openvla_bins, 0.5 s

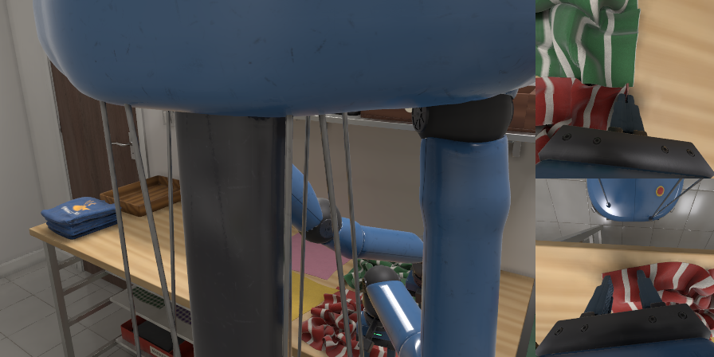R 254 423 997, 7 91 40, -93 -9 36, 43. L 427 362 1172, 17 84 51, 84 15 -52, 2. Base. Camera 724, -2 -95 -30

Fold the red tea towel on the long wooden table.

128 127 128 128 128 128 93 128 128 128 128 128 128 11 128 128 128
